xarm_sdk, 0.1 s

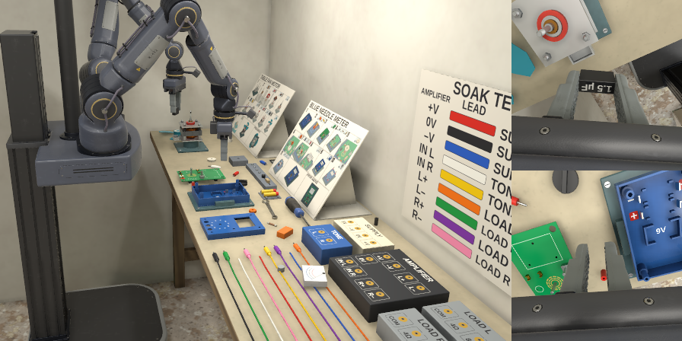R 433 -148 115, 0 0 -100, -21 -98 0, 16. L 344 294 175, 0 0 -100, -52 -86 0, 35. Base. Camera 44 -1730 646, 28 90 -34, 96 -29 3
right.set_servo_cartesian([433.5, -148.1, 114.7, 179.9, 0.0, -12.2])
right.set_gripper_position(125)
left.set_servo_cartesian([343.9, 293.8, 174.7, 179.8, 0.1, -31.1])
left.set_gripper_position(270)
base.move(0.0, 0.0, 0.0)

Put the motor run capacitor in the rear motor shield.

right.set_servo_cartesian([433.4, -148.2, 114.8, 180.0, 0.0, -12.2])
left.set_servo_cartesian([345.9, 306.2, 173.0, 180.3, 0.3, -21.6])
left.set_gripper_position(0)
